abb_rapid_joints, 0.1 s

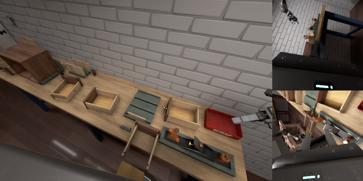R joints 87 78 -84 113 -63 36 112, 420 -348 1157, 0 71 -71, 39 -65 -65, 45. L joints -13 42 -104 90 56 41 105, 48 121 870, 52 -86 0, 0 0 -100, 5. Torso joints 881. Base. Camera 127 17 1575, 66 14 -74, 21 -98 0
T_ROB_R: MoveAbsJ [86.7,77.7,-84.5,112.6,-62.7,35.6,111.6], vmax, fine, tool0;
T_ROB_R: g_MoveTo 45.4;
T_ROB_L: MoveAbsJ [-13.3,41.9,-104.0,90.5,55.8,41.2,105.1], vmax, fine, tool0;
T_ROB_L: g_MoveTo 4.7;
Set_torso [880.7];
Set_base [0.0,0.0,0.0];

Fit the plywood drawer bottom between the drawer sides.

T_ROB_L: MoveAbsJ [-12.2,42.2,-104.1,91.0,55.0,40.8,104.8], vmax, fine, tool0;
T_ROB_L: g_MoveTo 0.4;
